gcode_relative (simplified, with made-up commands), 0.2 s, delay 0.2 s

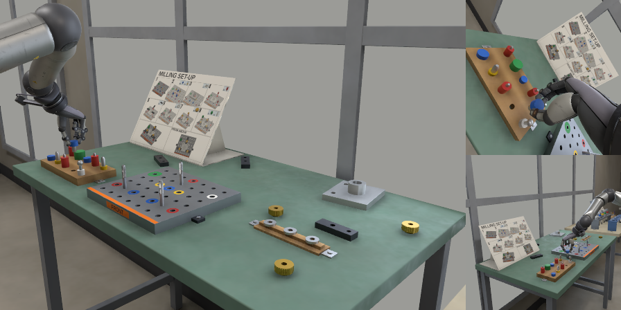R 540 27 114, 0 0 -100, 100 0 0, 17, tips 13 24 104, 20 53 105, 5 54 105, -8 36 47. Base. Camera -260 -967 421, 83 49 -28, 51 -86 0

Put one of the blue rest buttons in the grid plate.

G91 G1 X-7.4 Y-44.8 Z5.0 A0.0 B0.0 C0.0 S2.3
